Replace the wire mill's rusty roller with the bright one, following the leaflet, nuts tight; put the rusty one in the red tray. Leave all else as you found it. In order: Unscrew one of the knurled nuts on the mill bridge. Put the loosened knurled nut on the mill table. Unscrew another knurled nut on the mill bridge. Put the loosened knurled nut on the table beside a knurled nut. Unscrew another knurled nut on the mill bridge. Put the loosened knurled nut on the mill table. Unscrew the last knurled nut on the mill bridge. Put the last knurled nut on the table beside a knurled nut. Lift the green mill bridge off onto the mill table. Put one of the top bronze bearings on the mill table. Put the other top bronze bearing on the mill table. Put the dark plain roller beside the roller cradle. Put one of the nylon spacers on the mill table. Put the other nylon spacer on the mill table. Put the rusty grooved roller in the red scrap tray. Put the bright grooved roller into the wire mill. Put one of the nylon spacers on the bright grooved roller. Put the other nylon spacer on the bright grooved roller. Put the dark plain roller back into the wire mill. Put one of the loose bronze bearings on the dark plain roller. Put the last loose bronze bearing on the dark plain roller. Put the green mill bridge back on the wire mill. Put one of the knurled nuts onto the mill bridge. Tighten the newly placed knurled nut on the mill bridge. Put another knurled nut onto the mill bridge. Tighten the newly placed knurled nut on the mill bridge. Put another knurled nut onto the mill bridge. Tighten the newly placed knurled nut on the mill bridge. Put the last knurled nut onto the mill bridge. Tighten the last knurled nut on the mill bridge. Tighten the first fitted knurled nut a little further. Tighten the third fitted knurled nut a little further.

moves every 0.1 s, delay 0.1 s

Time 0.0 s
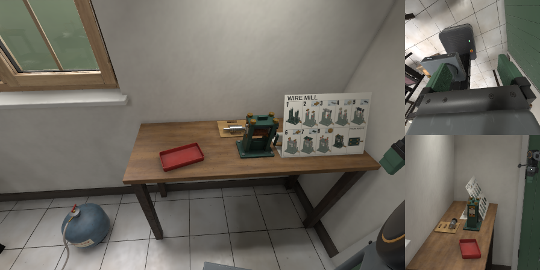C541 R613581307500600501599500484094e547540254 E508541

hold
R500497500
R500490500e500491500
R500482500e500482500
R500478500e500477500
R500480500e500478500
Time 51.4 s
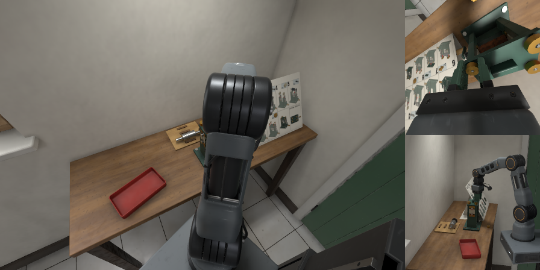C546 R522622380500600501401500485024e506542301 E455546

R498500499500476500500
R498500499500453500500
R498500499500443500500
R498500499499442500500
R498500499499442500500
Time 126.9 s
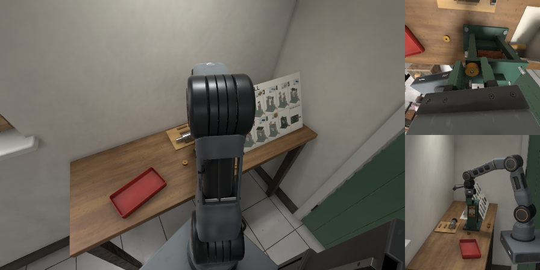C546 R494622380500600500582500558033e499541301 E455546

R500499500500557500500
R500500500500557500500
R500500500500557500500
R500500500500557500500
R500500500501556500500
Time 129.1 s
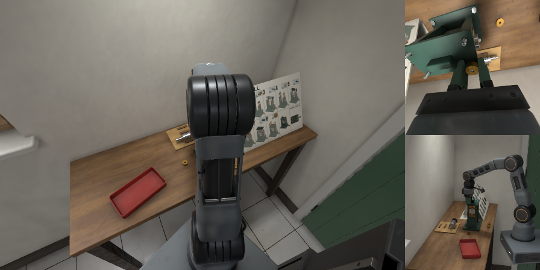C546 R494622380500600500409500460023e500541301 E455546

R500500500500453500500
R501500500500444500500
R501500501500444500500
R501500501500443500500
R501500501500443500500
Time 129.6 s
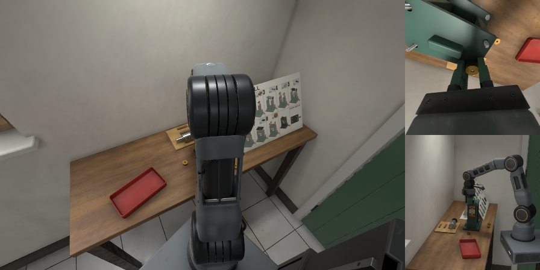C546 R494622380500600500460500408023e500541301 E455546

R501500501500443500500
R501500501500443500500
R501500502499443500500
R501500502499443500500
R501500502500443500500
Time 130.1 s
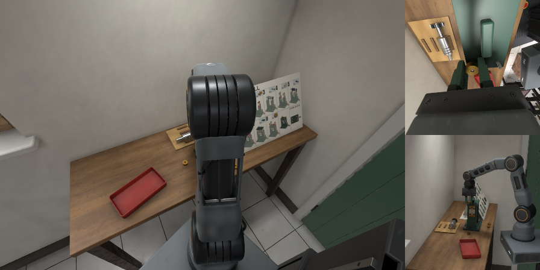C546 R494622380500600500560500420023e500541300 E455546

R501500502500443499500
R501500503500443500500
R500500503500443500500
R500500503500443500500
R500500503501444500500
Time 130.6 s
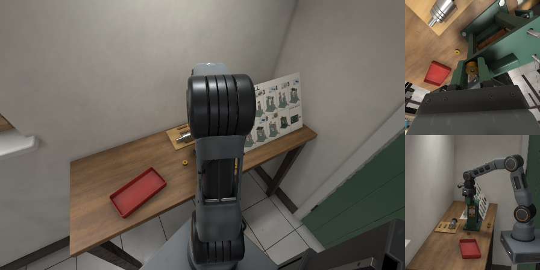C546 R494622379500600500599500512023e500541301 E455546

R500500503501444500500
R499500502500443500500
R499500502500442500500
R499500502500443500500
R498500502500443500500
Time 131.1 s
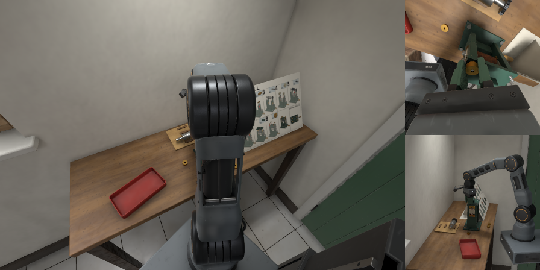C546 R494622380500600500539500592023e499541300 E455546

R498500502500443500500
R498500501500443500500
R498500501499446500510
R499500501499461500500
R499500501500477500500
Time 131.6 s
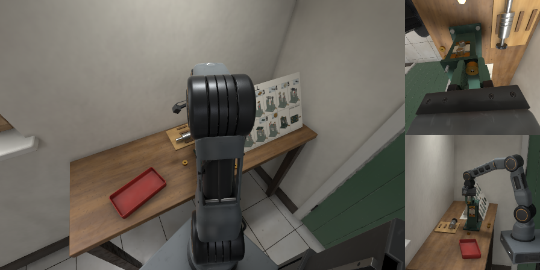C546 R494622380500600500441500581023e499541300 E455546

R499500501500490500500
R499500500
R500500500
hold
R501500500
hold
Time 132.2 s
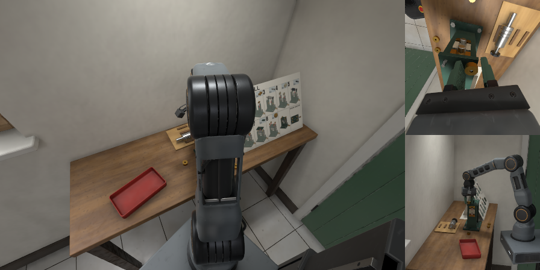C546 R494622380500600500426500567033e499541301 E455546

hold
hold
R500500500500523500500
R500500500500546500500
R500500500500556500500
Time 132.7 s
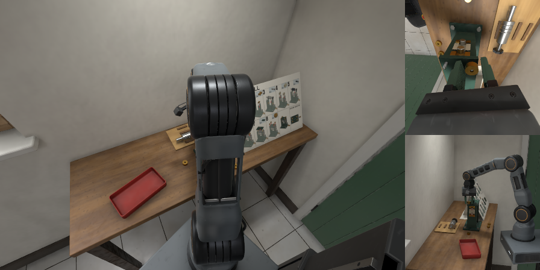C546 R494622380500600500442500582033e499541301 E455546

R500500500501557500500
R500500500501557500500
R499500500500557500500
R500500500500557500500
R500500500500557500500
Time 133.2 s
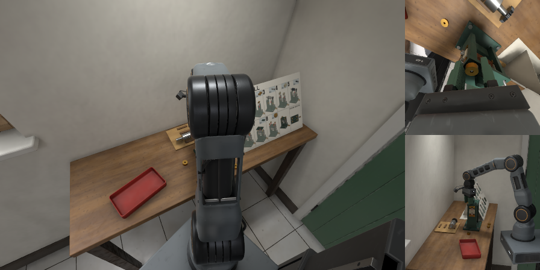C546 R494622380500600500542500591033e499541301 E455546

R500500500501557500500
R500500500501557500500
R500500500500557500500
R500500500500557501500
R500500500500557500500
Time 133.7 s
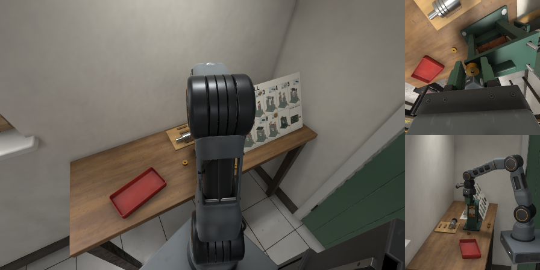C546 R494622380500600500600500509033e499541301 E455546

R500500500500557500500
R500500500500556500500
R500500500501556500500
R500499500501557500500
R500500500500557500500
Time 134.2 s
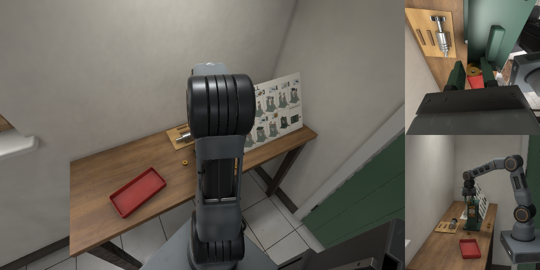C546 R494622380500600501558500419033e499541301 E455546

R500500500500557500500
R500500500500557500500
R500500500501557500500
R500500500501557500500
R500500500500557500500
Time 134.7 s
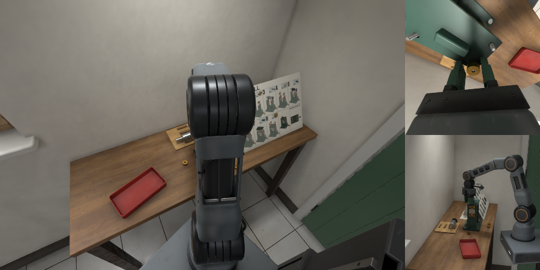C546 R494622380500600501458501409033e500541301 E455546

R500500500500554500466
R500500500500539500500
R500500500500522500500
R500500500500510500500
hold
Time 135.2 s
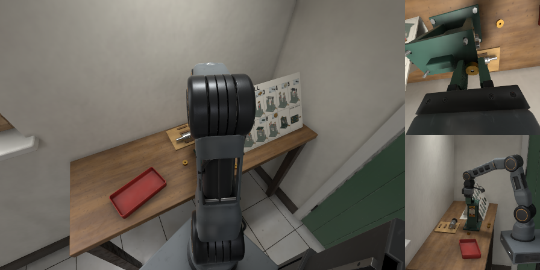C546 R494622380500600500409500458024e500541301 E455546

hold
hold
hold
R500500501500476500500
R500500501500453500500
R500500501500443500500
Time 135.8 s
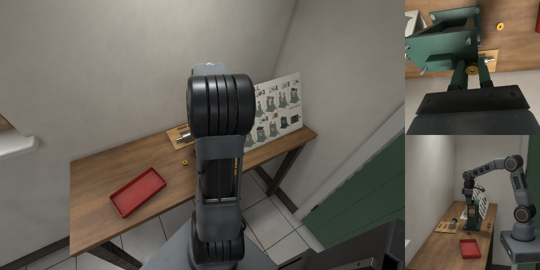C546 R494622380500600500420500440023e500541301 E455546

R501500501500442500500
R501500501500442500500
R501500501500442500500
R501500501500442500500
R501500501499442500500
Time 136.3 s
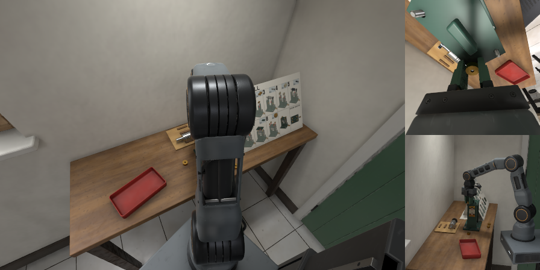C546 R494622380500600501511501401023e500541300 E455546

R501500502499442500500
R501500502500442500500
R501500502500442500500
R501500502500442500500
R500500502500442500500
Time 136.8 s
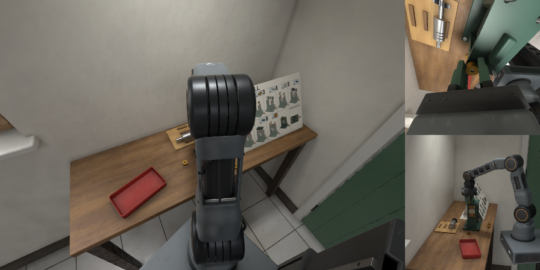C546 R494622379500600500591500459023e500541300 E455546

R500500502500441500500
R500500502500441500500
R500500502500442500500
R499500502500442500500
R499500502500442500500
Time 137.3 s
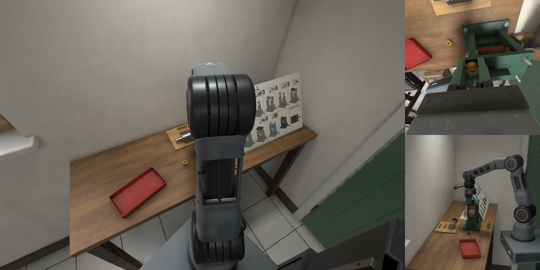C546 R494622379500600500581500559023e500541300 E455546

R499500502500442500500
R499500502500442500500
R499500502500442500500
R499500502500441500500
R499500501499442500500
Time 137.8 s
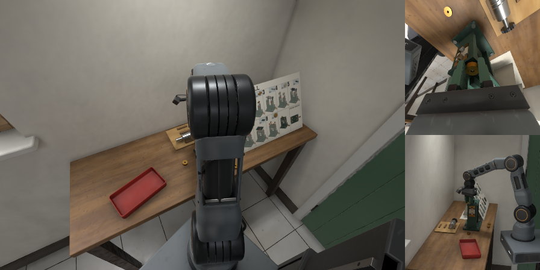C546 R494622380500600501489499599023e499541300 E455546

R499500501499445500510
R499500501500459500500
R499500501500476500500
R499500501500489500500
hold
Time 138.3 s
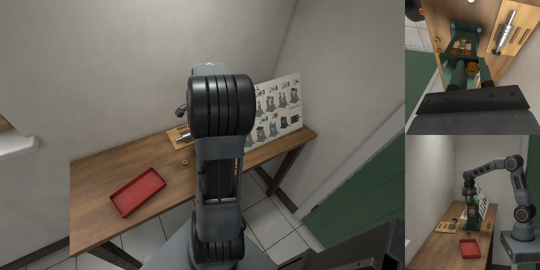C546 R494621380500600501427500568030e500541300 E455546

hold
hold
hold
R501500500500523500500
R500500500500546500500
R500500500500556500500
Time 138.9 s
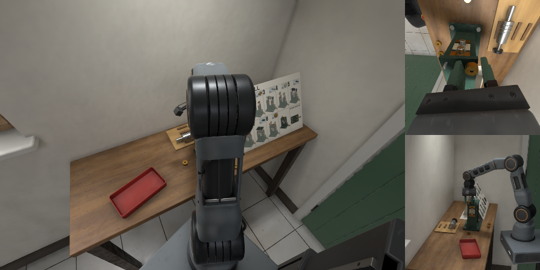C546 R494622380500600501443500582033e500541300 E455546

R500500500500557500500
R500500500500557500500
R500500500500557500500
R500500500500557500500
R500500500501557500500
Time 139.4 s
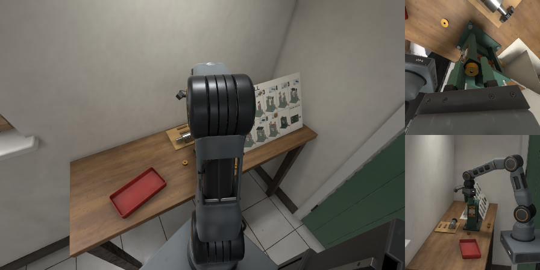C546 R494622380500600500542500591033e500541301 E455546

R500500500501557500500
R500499500500556500500
R500499500500556500500
R500500500500557500500
R500500500500557500500
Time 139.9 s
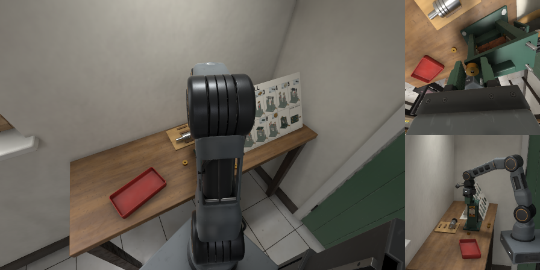C546 R494621380500600500600500510033e499541300 E455546

R500500500500557500500
R500500500501557500500
R500500500501557500500
R500500500500557500500
R500500500500557500500
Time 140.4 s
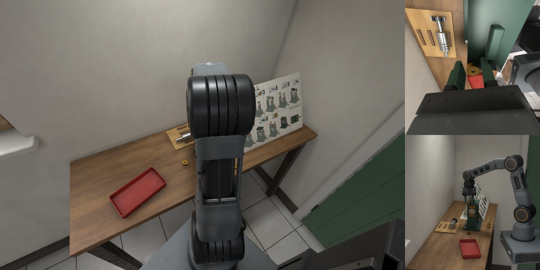C546 R494621380500600500558500418033e500541300 E455546

R500500500501557500500
R500500500501557500500
R500500500500557500500
R500500500500557500500
R500500500501556500500
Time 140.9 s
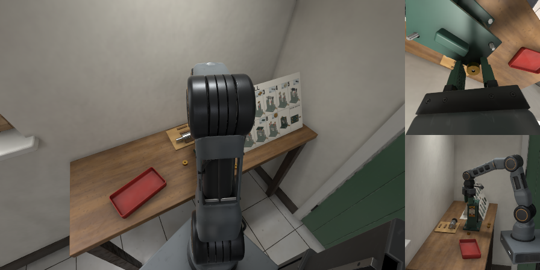C546 R494621380500600500458500409033e500541300 E455546

R500500500501554500467
R500500500500539500500
R500500500500523500500
R500500500500510500500
hold
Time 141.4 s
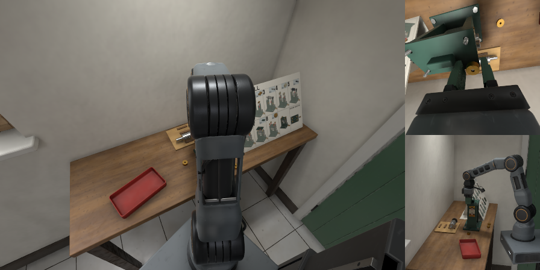C546 R494621380500600500409500459028e500541300 E455546

hold
hold
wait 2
R500500500500478500500
R500500500500456500500
R501500500500446500500
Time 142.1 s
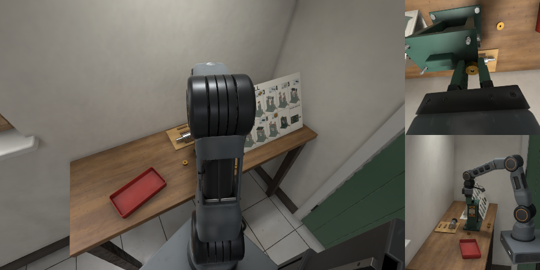C546 R494621380500600500419500441023e500541300 E455546

R501500500500446500500
R501500501500447500500
R501500501499446500500
R501500501500446500500
R501500501500446500500
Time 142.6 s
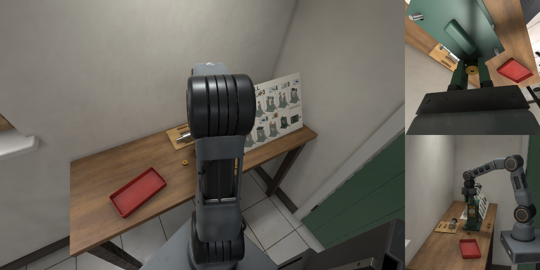C546 R494621380500600500505500400023e500541300 E455546

R501500502500446499500
R501500502500446500500
R501500502500446500500
R501500502500447499500
R501500503500446499500
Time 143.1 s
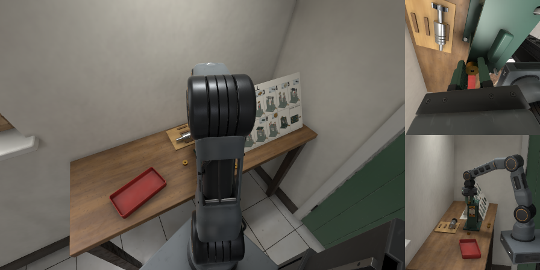C546 R494621379500600500586501450023e500541300 E455546

R501500503500446500500
R500500503500446499500
R500500503500446499500
R500500503500446500500
R499500503500446500500
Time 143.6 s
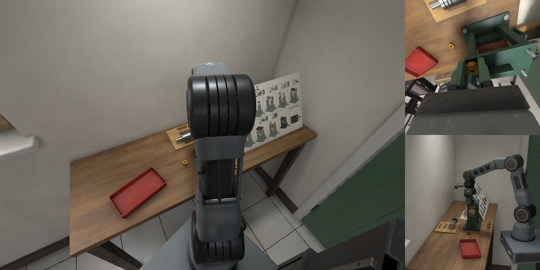C546 R494621379500600500589500545023e500541300 E455546

R499500503500446500500
R499500502500446500500
R499500502500446500500
R498500502500447500500
R498500502500447500500
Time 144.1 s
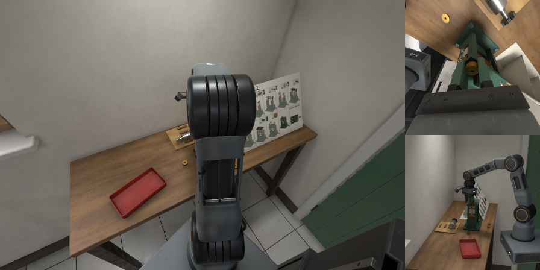C546 R494621380500600500511500599023e499541300 E455546

R498500501500446500500
R498500501500446500500
R498500501499446500500
R498500501499446500500
R499499500499450500500
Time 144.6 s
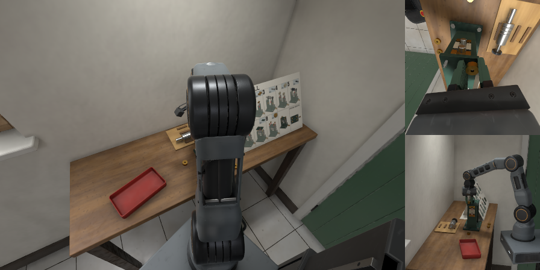C546 R494621380500600500423500564023e499541300 E455546

R499498500500468500500
R499497500
R500498500
R500499500500500500500
hold
hold
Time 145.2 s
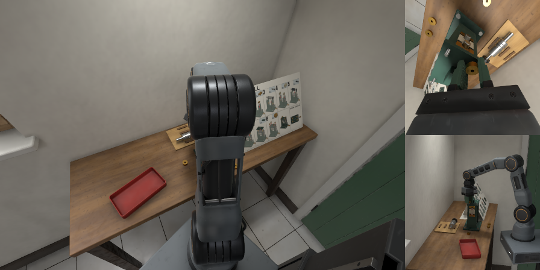C546 R494620380500600500405500531023e499541300 E455546

R500489500
R499478498500503500500
R495475489500517500500
R489481480500533500500
R484500471500543500500
